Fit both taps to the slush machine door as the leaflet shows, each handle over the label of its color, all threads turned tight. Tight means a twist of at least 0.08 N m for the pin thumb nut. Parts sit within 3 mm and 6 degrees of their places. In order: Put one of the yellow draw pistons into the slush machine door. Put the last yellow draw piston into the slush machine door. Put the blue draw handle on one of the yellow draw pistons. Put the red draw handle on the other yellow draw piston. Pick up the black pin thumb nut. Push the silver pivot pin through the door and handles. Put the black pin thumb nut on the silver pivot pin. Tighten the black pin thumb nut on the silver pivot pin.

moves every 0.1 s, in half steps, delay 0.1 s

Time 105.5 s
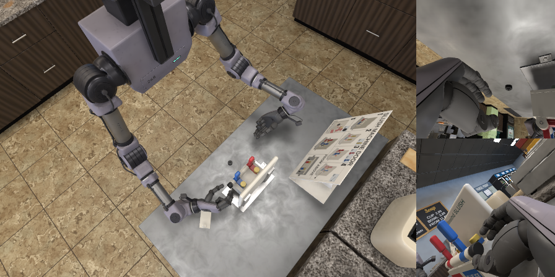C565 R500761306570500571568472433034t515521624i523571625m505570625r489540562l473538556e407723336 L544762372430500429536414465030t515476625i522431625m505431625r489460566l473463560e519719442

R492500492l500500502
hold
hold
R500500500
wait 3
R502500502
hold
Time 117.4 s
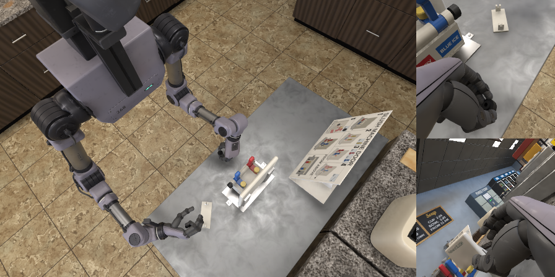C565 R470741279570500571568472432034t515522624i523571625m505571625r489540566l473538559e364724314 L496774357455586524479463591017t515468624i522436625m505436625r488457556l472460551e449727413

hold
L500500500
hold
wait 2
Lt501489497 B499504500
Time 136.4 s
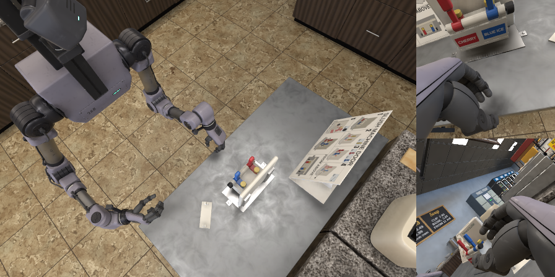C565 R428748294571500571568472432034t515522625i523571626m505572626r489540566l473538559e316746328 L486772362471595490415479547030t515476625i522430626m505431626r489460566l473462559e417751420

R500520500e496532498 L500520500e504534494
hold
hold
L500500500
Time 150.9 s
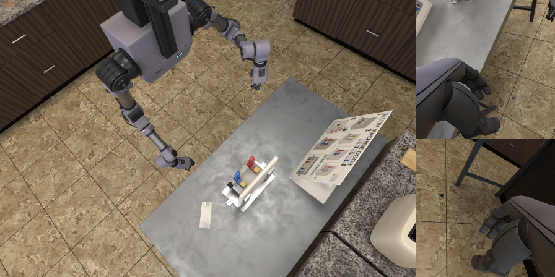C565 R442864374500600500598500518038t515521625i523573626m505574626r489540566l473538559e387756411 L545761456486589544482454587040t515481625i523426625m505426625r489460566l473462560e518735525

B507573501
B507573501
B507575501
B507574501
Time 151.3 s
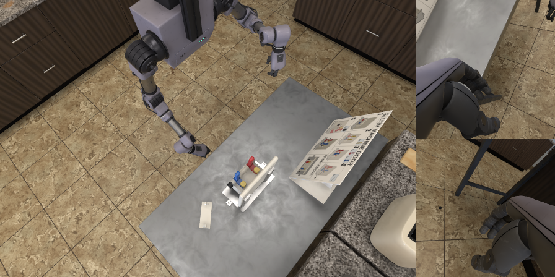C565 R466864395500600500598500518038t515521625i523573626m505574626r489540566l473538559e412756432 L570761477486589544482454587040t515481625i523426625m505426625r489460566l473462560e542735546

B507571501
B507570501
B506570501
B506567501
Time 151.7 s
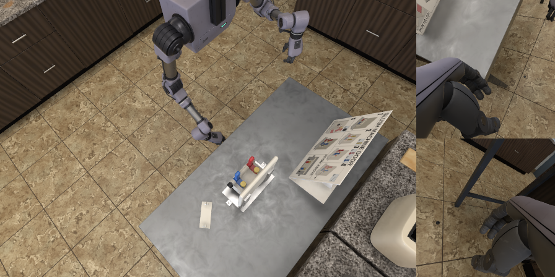C565 R491864415500600500598500519038t515521625i523573626m505574626r489540566l473538559e437756453 L594761498486589544481454587040t515481625i523426625m505426625r489460566l473462560e567735567

B506565501
B506562501
B506559501
B505556501
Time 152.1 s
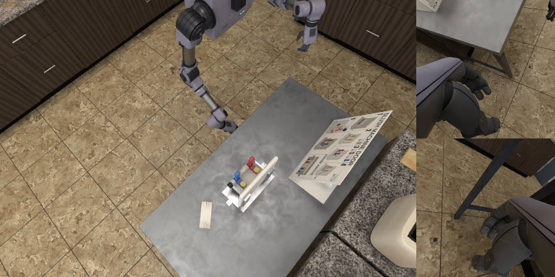C565 R514864434500600500598500519038t515521625i523573626m505574626r489540566l473538559e459756471 L616761517486589544481454587040t515481625i523426625m505426625r489460566l473462560e588735586

B505552501
B504547501
B504543500
B504538500
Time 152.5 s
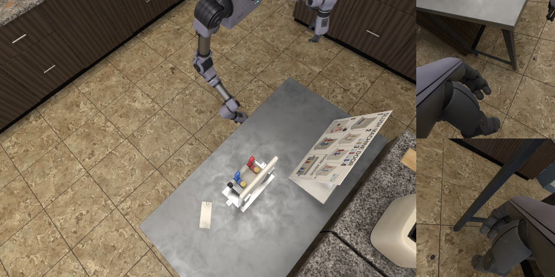C565 R532864450500600500598500519038t515521625i523573626m505574626r489540566l473538559e476756486 L634761533486589544481454587040t515481625i523426625m505426625r489460566l473462560e605735602

B503533501
B503529501
B502524500
B502519500
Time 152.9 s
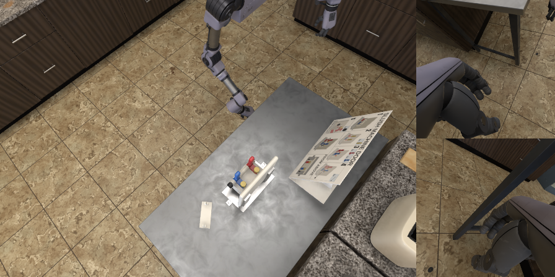C565 R543864459500600500598500520038t515521625i523573626m505574626r489540566l473538559e488756496 L645761543486589544481454587040t515481625i523426625m505426625r489460566l473462560e617735612

B501514500
B501508500
hold
hold
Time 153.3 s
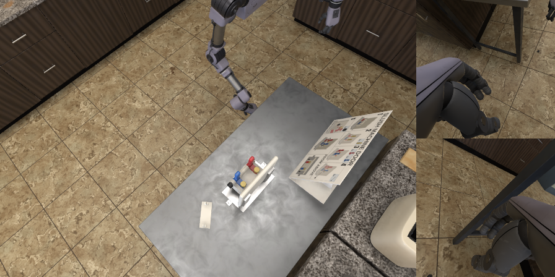C565 R548864464500600500598500520038t515521625i523573626m505574626r489540566l473538559e493756500 L650761547486589544481454587040t515481625i523426625m505426625r489460566l473462560e622735616

hold
hold
hold
hold
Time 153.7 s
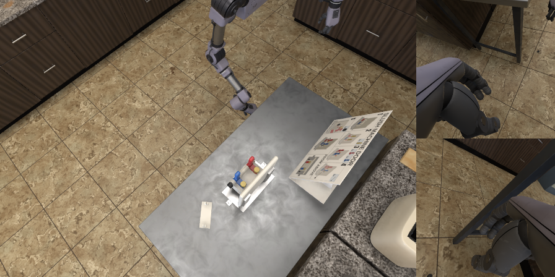C565 R548864463500600500598500520038t515521625i523573626m505574626r489540566l473538559e493756500 L650761547486589544481454587040t515481625i523426625m505426625r489460566l473462560e622735616

hold
hold
R500504500 L500504500
R500510500e500510500 L500510500e500510500
R500516500e498518502 L500516500e504516502
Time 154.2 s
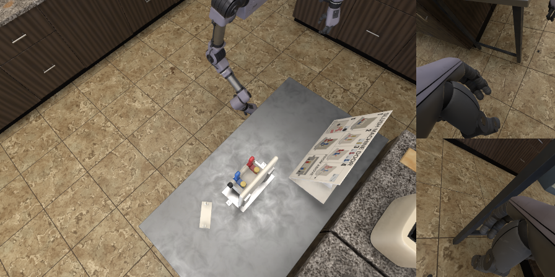C565 R548864464500600500598500519038t515521625i523573626m505574626r489540566l473538559e493756500 L650762547486589544481454587040t515481625i523426625m505426625r489460566l473462560e621736615

R500522502e498524502 L500522500e504522502
R500528500e500530500 L500528500e502528500
R500536498e500536500 L500536500e500536500
R500540500e500540500 L500540500e498542498
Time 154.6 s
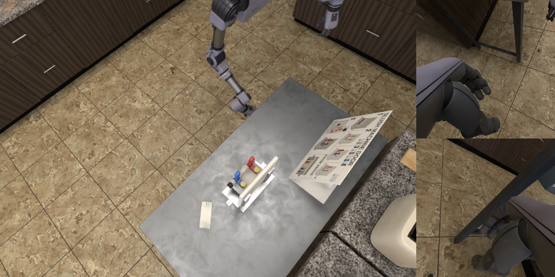C565 R548870464500600500598500520038t515521625i523573626m505574626r489540566l473538559e493761500 L650767547486589544481454587040t515481625i523426625m505426625r489460566l473462560e622741616

R500546500e502542498 L500546500e494548496
R500552500e506542494 L500552500e488552494
R500550500e504542494 L500550500e490550494
R498540500e500540500 L500540500e498542498
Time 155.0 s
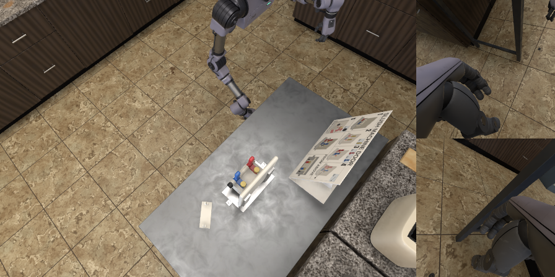C565 R548881464500600500598500519038t515521625i523573626m505574626r489540566l473538559e494771499 L650778547486589544481454587040t515481625i523426625m505426625r489460566l473462560e620751615

R500538500e498540502 L500538500e502538500
R500542500e500540500 L500540500e500542500
R500542500e500542500 L500542500e498542498
R500538500e498540502 L500540500e502538502
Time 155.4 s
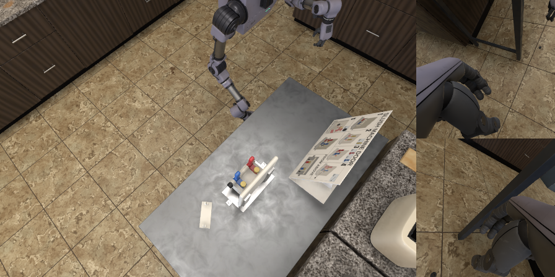C565 R548891463500600500598500520038t515521625i523573626m505574626r489540566l473538559e494782499 L650788547486589544481454587040t515481625i523426625m505426625r489460566l473462560e620763614

R500538500e498540502 L500540500e502540502
R500542502e500542500 L500542500e500542498
R500542500e500542500 L500540500e502542500
R500540498e500540500 L500540500e500540500
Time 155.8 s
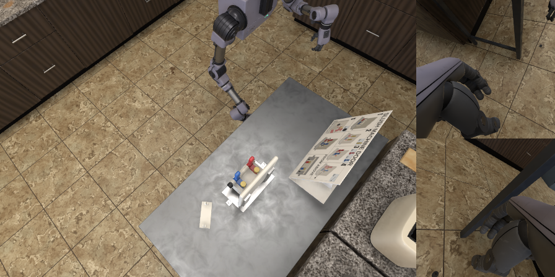C565 R548899464500600500598500520038t515521625i523573626m505574626r489540566l473538559e494789499 L650796547486589544481454587040t515481625i523426625m505426625r489460566l473462560e620769615

R500540500e500540500 L500540500e500542500
R500538500e500540502 L500540500e502540500
R500542500e500542500 L500542500e500542500
R500542500e500542500 L500542500e500542500
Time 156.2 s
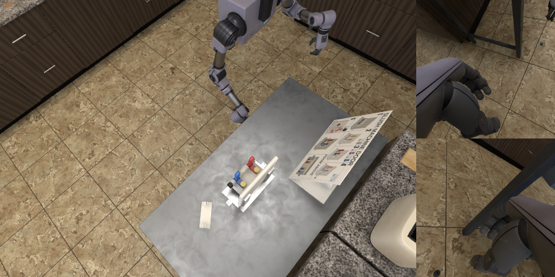C565 R548908463500600500598500519038t515521625i523573626m505574626r489540566l473538559e494798499 L650805547486589544481454587040t515481625i523426625m505426625r489460566l473462560e620778615

R500540500e500542502 L500540500e502540500
R500542500e500542500 L500542500e500542500
R500544502e500542500 L500542500e500542500
R500544500e502542498 L500544500e498544498
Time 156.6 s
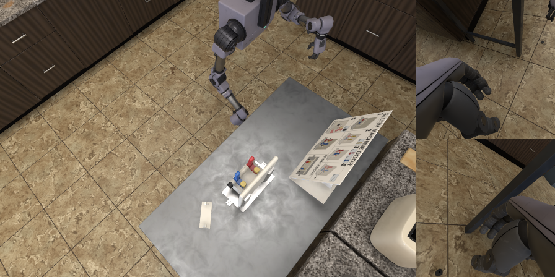C565 R548917464500600500598500520038t515521625i523573626m505574626r489540566l473538559e494807499 L650814547486589544481454587040t515481625i523426625m505426625r489460566l473462560e620788615

R500542500e500540500 L500542500e498542498
R500538500e498540500 L500538500e502538500
R500538500e498540502 L500538500e502538502
R500540500e500540500 L500540500e500540500
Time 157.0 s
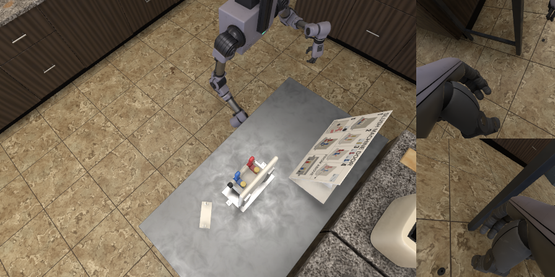C565 R548926464500600500598500520038t515521625i523573626m505574626r489540566l473538559e494816499 L650823547486589544481454587040t515481625i523426625m505426625r489460566l473462560e620797615

R500540500e500540500 L500540500e500540500
R500540500e500540500 L500540500e500540500
R500540500e498540502 L500540500e502540502
R500542500e500542500 L500542500e500542500
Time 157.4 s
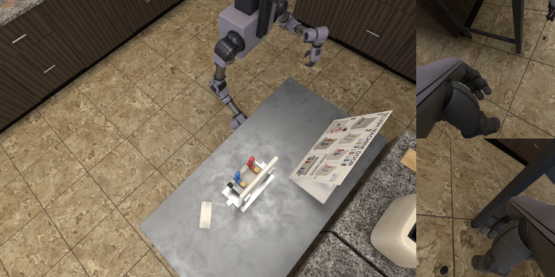C565 R548935464500600500598500520038t515521625i523573626m505574626r489540566l473538559e494825499 L650832547486589544481454587040t515481625i523426625m505426625r489460566l473462560e620806615

R500542500e500542500 L500542500e500542500
R500544500e500542500 L500544500e498544498
R500540500e498542500 L500540500e502540500
R500538500e498540502 L500538500e502538502
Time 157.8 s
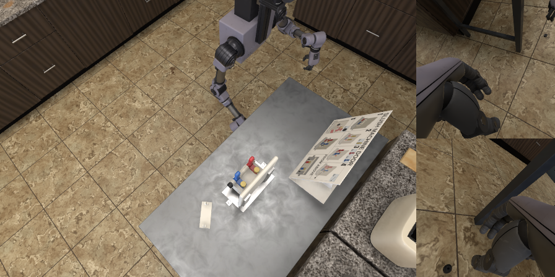C565 R548944464500600500598500520038t515521625i523573626m505574626r489540566l473538559e494834499 L650842547486589544481454587040t515481625i523426625m505426625r489460566l473462560e620815615

R500542500e500540500 L500542500e498542500
R500542500e500540498 L500542500e498542498
R500538500e500540500 L500538500e500540500
R500538500e498540502 L500538500e502538500
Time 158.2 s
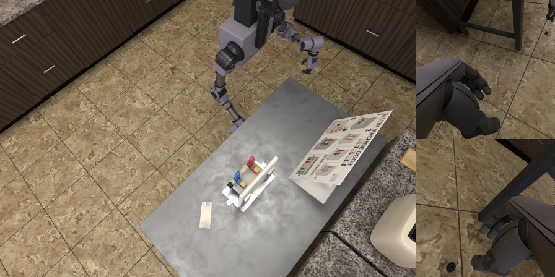C565 R548953464500600500598500520038t515521625i523573626m505574626r489540566l473538559e494843499 L650851547486589544481454587040t515481625i523426625m505426625r489460566l473462560e620824615

R500538500e498540502 L500538500e504538502
R500534500e496538504 L500534500e508532504
R500530500e494538508 L500528500e512528508
R500520500e494528506 L500520500e510520506
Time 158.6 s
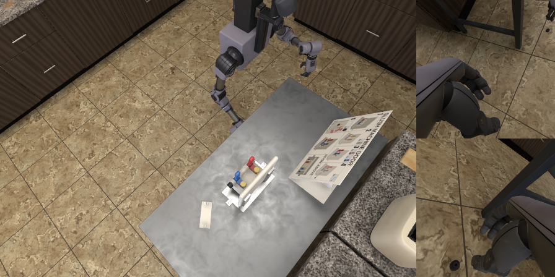C565 R548961463500600500598500519038t515521625i523573626m505574626r489540566l473538559e494852499 L650858547486589544481454587040t515481625i523426625m505426625r489460566l473462560e621832615

R500514502e498516502 L500516500e502514502
R500508500e502506498 Le498508500
hold
hold
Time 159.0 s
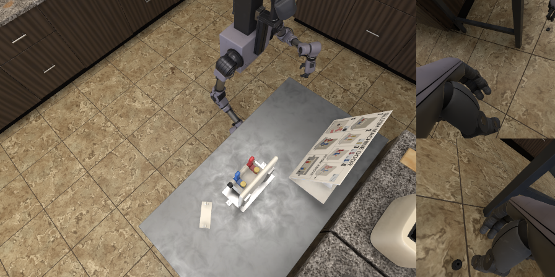C565 R548964464500600500598500520038t515521625i523573626m505574626r489540566l473538559e493856500 L650861547486589544481454587040t515481625i523426625m505426625r489460566l473462560e622835616

L500502500
R500502500
hold
R500504500 L500504500
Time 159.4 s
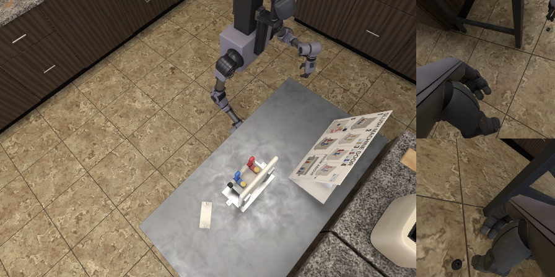C565 R548964464500600500598500520038t515521625i523573626m505574626r489540566l473538559e493856500 L650861547486589544481454587040t515481625i523426625m505426625r489460566l473462560e622835616

R500516500e500516500 L500516500e502514502
R500532500e498534502 L500532500e504530502
R500544500e500544500 L500544500e498546498
R500552500e506544494 L500552500e488554492
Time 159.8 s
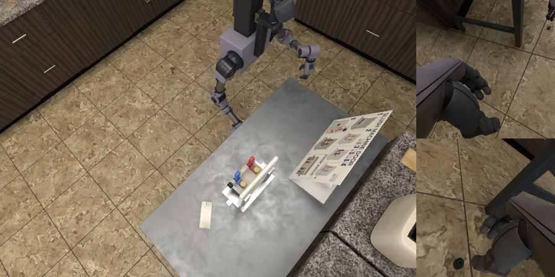C565 R548969464500600500598500520038t515521625i523573626m505574626r489540566l473538559e493860500 L650866547486589544481454587040t515481625i523426625m505426625r489460566l473462560e622839616

R500550500e506542494 L500550500e490550494
R498542500e502540498 L500544498e496544498
R500538500e500538500 L500538500e500540500
R500532502e496538506 L500530502e510532506
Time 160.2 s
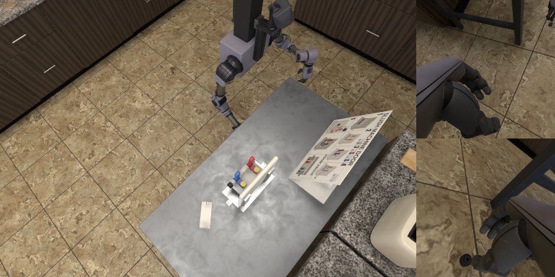C565 R548979463500600500598500520038t515521625i523573626m505574626r489540566l473538559e494869499 L650877547486589544481454587040t515481625i523426625m505426625r489460566l473462560e620850615

R500516500e492528510 L500516502e516516508
hold
hold
hold
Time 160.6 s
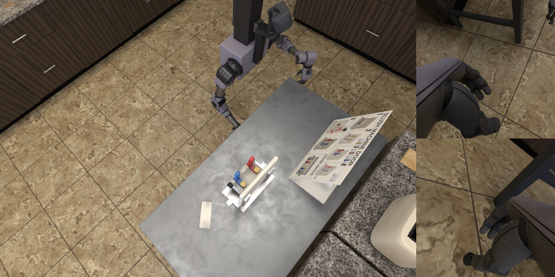C565 R548982464500600500598500520038t515521625i523573626m505574626r489540566l473538559e493875500 L650879547486589544481454587040t515481625i523426625m505426625r489460566l473462560e622854616

hold
R500520494
R498542490500502500500
R498550486
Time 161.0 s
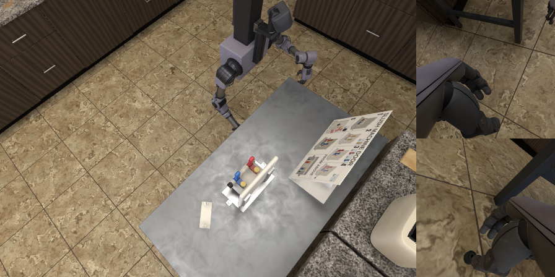C565 R548985463500600500598500519038t515521625i523573626m505574626r489540566l473538559e494875499 L650880547486589544481454587040t515481625i523426625m505426625r489460566l473462560e622854616

R498552486500502500500
R500544492
R500532498t500502500i500497500m500498500
R498524502t500504499i500497499m500498499
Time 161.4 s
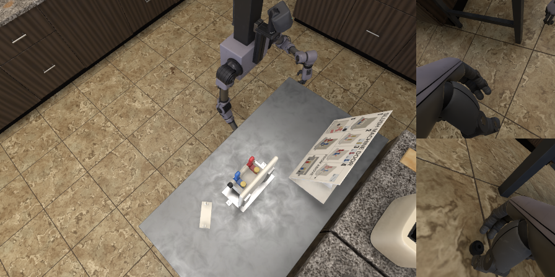C565 R548995461500600500598500518038t515521625i523573626m505574626r489540566l473538559e503876488 L650879547486589544481454587040t515481625i523426625m505426625r489460566l473462560e622854616

R498518502t500509499i500495499m500496499r500500498l500500498
Rt500503500i500497500m500497500r500500501l500500501
Rt500503500i500496500m500496500r500500501l500500501
Rt500502500i500496500m500496500l500500501
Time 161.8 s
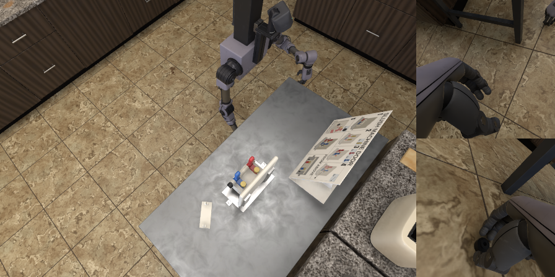C565 R548998461500600500598500518027t515526624i522568625m505569625r489540566l473538560e508876482 L650880547486589544481454587040t515481625i523426625m505426625r489460566l473462560e622854616

Rt500503500i500495500m500495500 L500500500
Rt500503500i500496500m500496500
Rt500503500i500496500m500496500
R500502500t500499500i500499500m500496500
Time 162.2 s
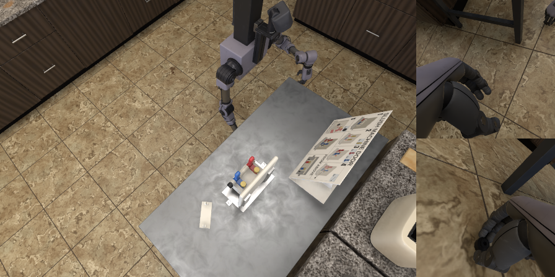C565 R548998461500600500598500518021t515529624i522564625m505564625r489540566l473538560e508876482 L650879547486589544481454587040t515481625i523426625m505426625r489460566l473462560e622854616

Rm500496500
Rt500501500i500499500m500501500
Rt500507499i500497499m500499499r500500499l500500499
Rt501513497i500494498m500497498r500500497l500500497
Rt501515496i499492498m500494498
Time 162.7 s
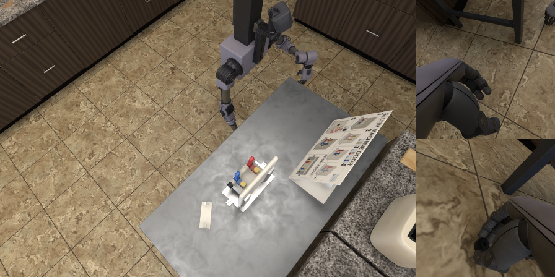C565 R548998461500600500598500518020t515529624i522563625m505563625r489540566l473538559e508876482 L650880547486589544481454587040t515481625i523426625m505426625r489460566l473462560e622854616

R500500500m500494498r500500497
R502488500m500494498r500500497l500500498
R502474500l500500498
R500462502r500500497l500500498
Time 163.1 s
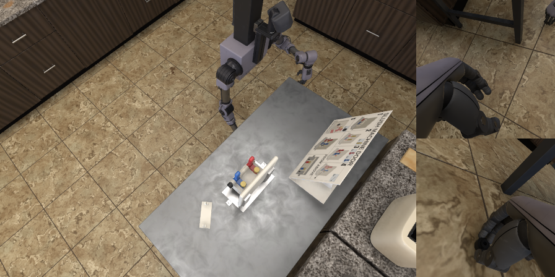C565 R548997461500600500598500518017t515530624i522563625m505562625r489540562l473538556e506876483 L650880547486589544481454587040t515481625i523426625m505426625r489460566l473462560e622854616

R498452502r500500497l500500498
R500436502
R500422500r500501497l500501498
R500420500
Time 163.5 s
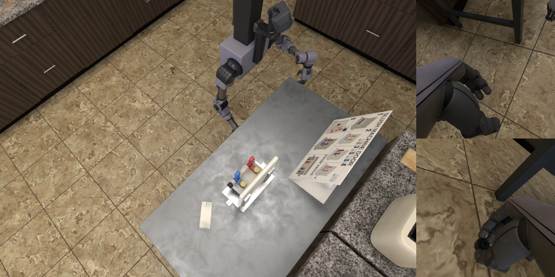C565 R548984461500600500598500518017t515530624i522563626m505562625r489540559l473538554e492875499 L650880547486589544481454587040t515481625i523426625m505426625r489460566l473462560e622854616

R500430500
R500446500r500501499l500501498
R502462500
R502480500
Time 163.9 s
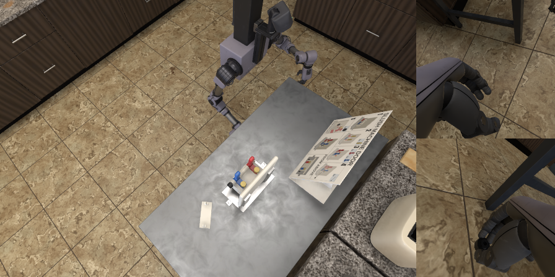C565 R547971461500600500598500518017t515530624i522563626m505562625r488541557l473539552e487873504 L650880547486589544481454587040t515481625i523426625m505426625r489460566l473462560e622854616

hold
hold
hold
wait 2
R498502500
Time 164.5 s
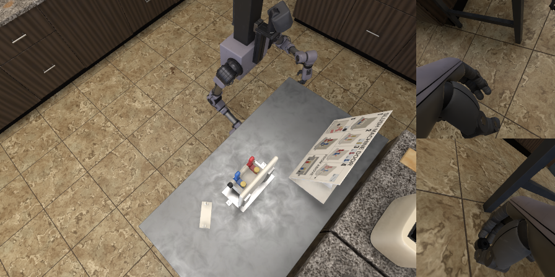C565 R548968461500600500598500518017t515530624i522563626m505562625r488542556l472539551e486872505 L650880547486589544481454587040t515481625i523426625m505426625r489460566l473462560e622854616

hold
hold
hold
R486484514
R472466528
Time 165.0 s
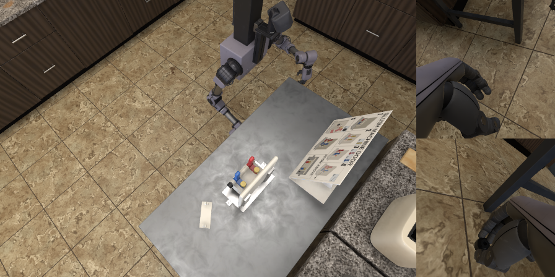C565 R547969461500600500598500518017t515530624i522563626m505562625r488542556l472539551e485872505 L650880547486589544481454587040t515481625i523426625m505426625r489460566l473462560e622854616

R460456540
R456454542
R466462534
R478474522
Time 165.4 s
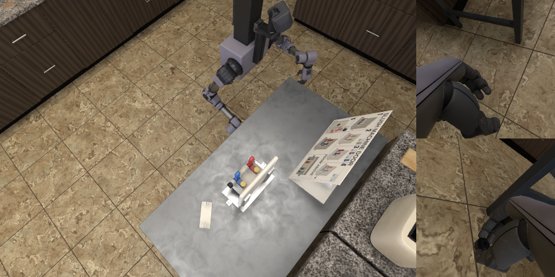C565 R540960468500600500598500518017t515530624i522563626m505562625r488542556l472539551e476867514 L650880547486589544481454587040t515481625i523426625m505426625r489460566l473462560e622854616

R492486510
hold
R500500500
hold
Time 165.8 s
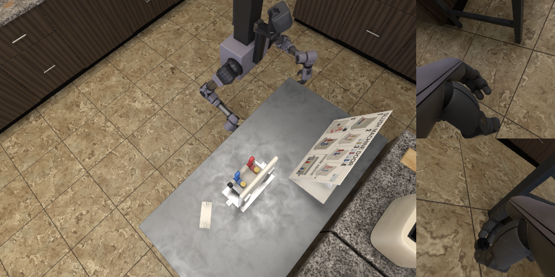C565 R537956471500600500598500518017t515530624i522563626m505562625r488542556l472539551e472864517 L650880547486589544481454587040t515481625i523426625m505426625r489460566l473462560e622854616

Rt503513496i499492497r500501499l500501500
hold
R500498500
R500494500e498494498 L500494500e500494500
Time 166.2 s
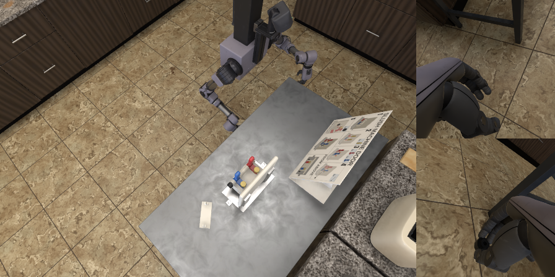C565 R537956471500600500598500518017t516530624i522563625m505562625r488543556l472540551e472864517 L650880547486589544481454587040t515481625i523426625m505426625r489460566l473462560e622854616

R500488500e500486498 L500486500e500488500
R500482500e500480498 L500482500e498480500
R502474500e500474500 L500476500e498476500
R502468500e500468500 L500468500e498468500
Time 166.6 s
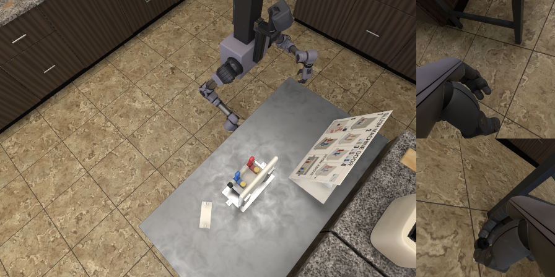C565 R537953471500600500598500518017t516530624i522563625m505562625r488543555l472540551e472860517 L650876547486589544481454587040t515481625i523426625m505426625r489460566l473462560e622850616

R500462500t500513497e500462498 L500462500e500462500
R500458500e498458500 L500458500e502456502
R500452500e496458502 L500452500e508450506
R500450500e496456502 L500448500e514446508
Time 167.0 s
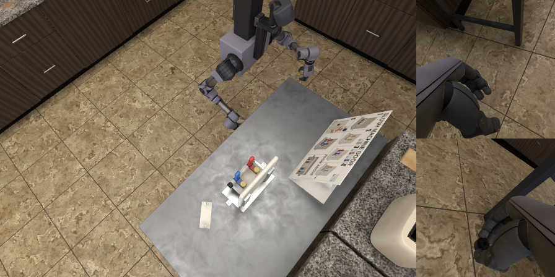C565 R537945471500600500598500518017t515530624i522563625m505562625r488543555l472540551e472853517 L650869547486589544481454587040t515481625i523426625m505426625r489460566l473462560e622843616

R500454500t501511497i499493499m500496499e496458500 L500454500e508452504
R500458500t501509498i500494499m500497499e498458500 L502460500e502458502
R500462500e500460498 L500462500e498460500
R500462500e500460498 L500462500e498462500
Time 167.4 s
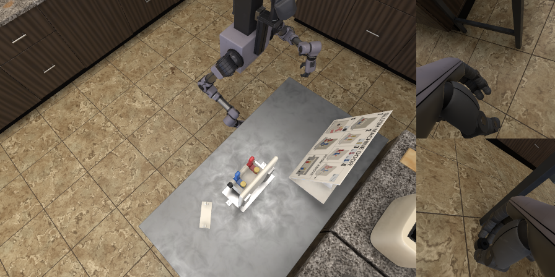C565 R537935471500600500598500518018t515530624i522563626m505562625r488543555l472540551e471844518 L650858547486589544481454587040t515481625i523426625m505426625r489460566l473462560e624832617

R500458500e500458498 L500460500e500460500
R500458500e498460500 L500458500e502458500
R500460500e500460498 L500460500e500460500
R500464500e500460498 L500462500e496462498
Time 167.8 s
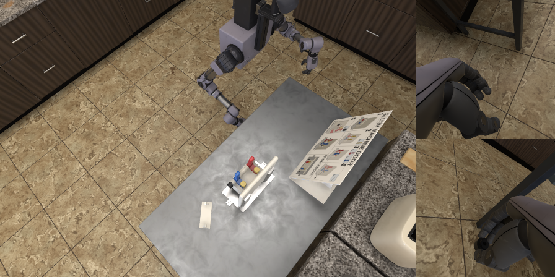C565 R537926471500600500598500518018t515530625i522563626m505562625r488543555l472540551e471835518 L650849547486589544481454587040t515481625i523426625m505426625r489460566l473462560e624823617

R500462500e500460498 L500462500e498460500
R500458500e500458500 L500458500e500458500
R502458500e500458500 L500458500e502458502
R502460500e500460500 L500460500e502458502
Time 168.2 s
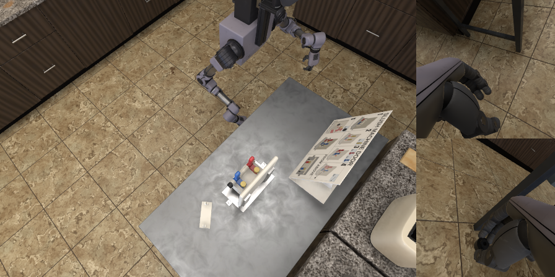C565 R537917471500600500598500518018t515530625i522563626m505562625r488543555l472540551e471826518 L650840547486589544481454587040t515481625i523426625m505426625r489460566l473462560e624814617

R500458500e498460498 L500460500e500458500
R500460500e498460498 L500462500e498462500
R500462500e500460498 L500460500e498462500
R500462500e500460498 L500460500e498462498
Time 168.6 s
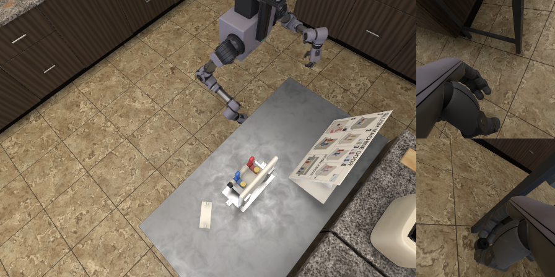C565 R537908471500600500598500518018t515530625i522563626m505562625r488543555l472540551e471817518 L650832547486589544481454587040t515481625i523426625m505426625r489460566l473462560e624806617

R500458500e498458500 L500458500e502458500
R500456500e498458500 L500458500e502456502
R500460500e500460498 L500460500e500460500
R500464500e500460498 L500462500e498462498
